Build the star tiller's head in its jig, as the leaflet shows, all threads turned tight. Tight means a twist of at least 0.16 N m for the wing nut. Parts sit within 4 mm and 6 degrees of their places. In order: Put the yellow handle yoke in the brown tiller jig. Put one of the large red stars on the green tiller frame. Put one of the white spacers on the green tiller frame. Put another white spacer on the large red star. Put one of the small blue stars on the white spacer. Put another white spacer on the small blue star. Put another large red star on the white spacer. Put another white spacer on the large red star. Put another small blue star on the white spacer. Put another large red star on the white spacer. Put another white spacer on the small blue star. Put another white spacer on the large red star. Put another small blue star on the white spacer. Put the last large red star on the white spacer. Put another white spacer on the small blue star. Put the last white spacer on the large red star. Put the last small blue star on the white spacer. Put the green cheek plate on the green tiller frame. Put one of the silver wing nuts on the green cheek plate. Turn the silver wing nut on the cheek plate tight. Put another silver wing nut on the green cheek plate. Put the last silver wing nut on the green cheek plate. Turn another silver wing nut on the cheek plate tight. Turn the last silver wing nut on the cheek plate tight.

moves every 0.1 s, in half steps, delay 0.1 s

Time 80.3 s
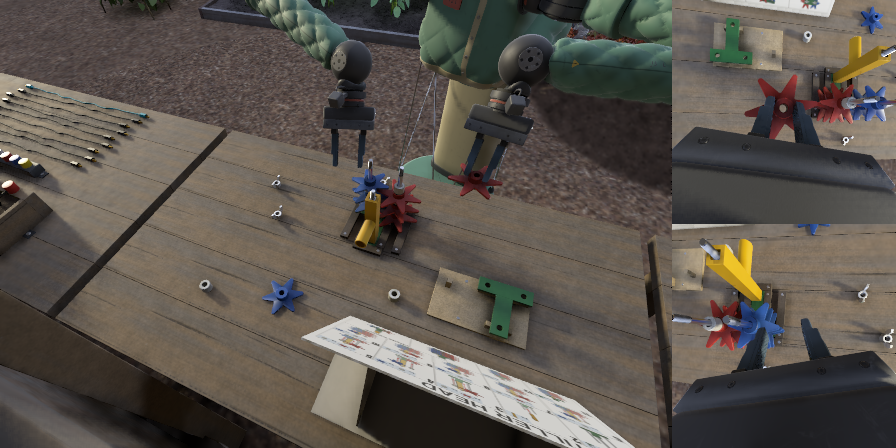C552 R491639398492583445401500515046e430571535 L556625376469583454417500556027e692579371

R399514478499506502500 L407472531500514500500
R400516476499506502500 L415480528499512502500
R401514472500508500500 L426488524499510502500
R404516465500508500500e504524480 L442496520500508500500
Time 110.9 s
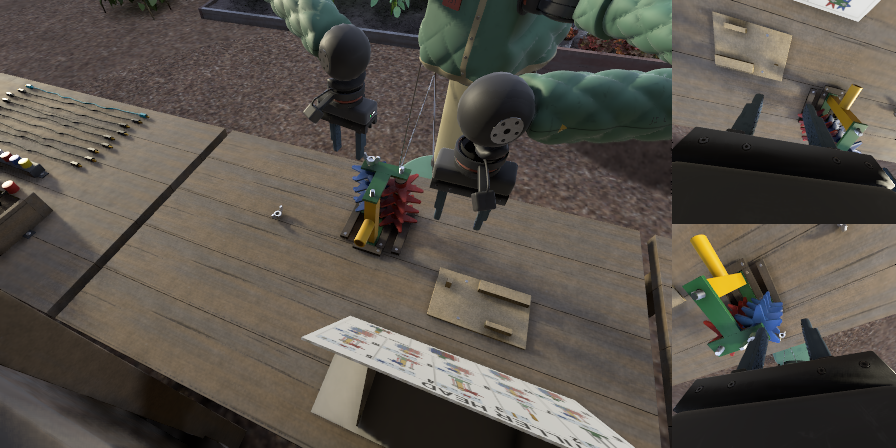C552 R499626399500600500414500551047e445553513 L544619342500600500408500539055e669573364

R550498527500478500500
R548498500500478500500
R536498469500478500500
R519498454501476498500
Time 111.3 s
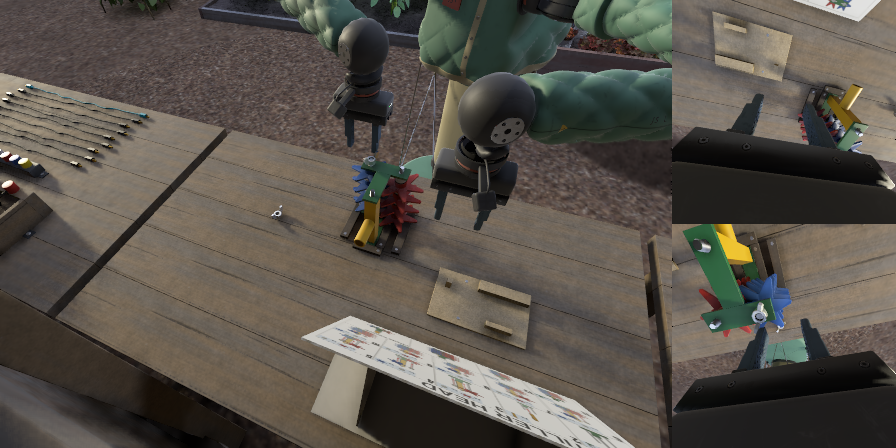C552 R508626399500600499407500536046e447554509 L544620342500600500408500539055e668573364

R498498452501478498500
R474498453500478500500e522520462
R456496458499478502500
R451496487497480501500
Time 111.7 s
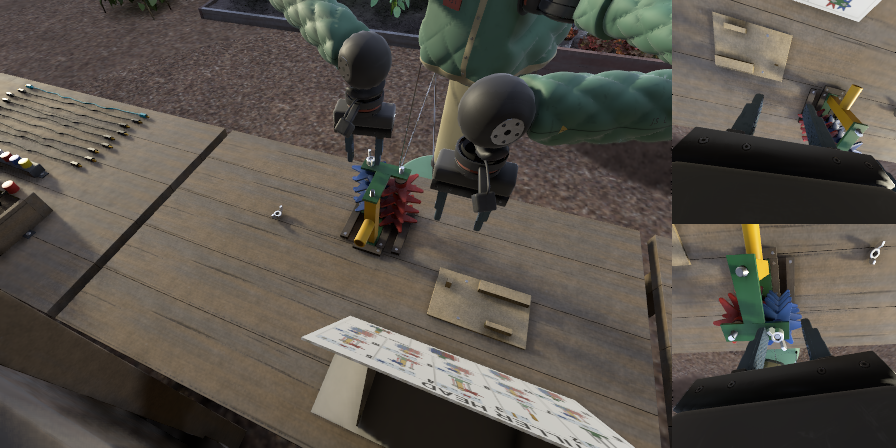C552 R503626388500600501402500519047e451556503 L544620342500600500408500539055e668573364

R455496516498480499500
R469496535498478499500
R490498541500478500500
R513498547500478500500
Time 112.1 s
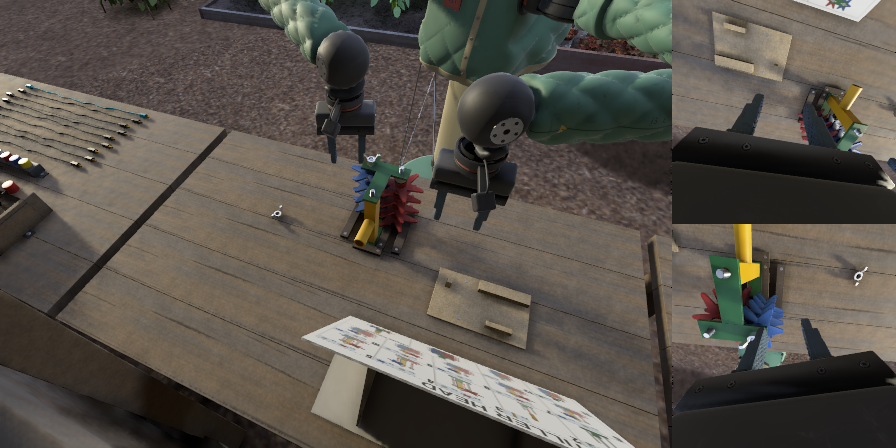C552 R497626393500600500400500503046e446558509 L544620342500600500408500539055e668573364

R531498545500478500500
R543498522500478500500
R549498492502480501500e526506459
R541498469502486501500e535506447
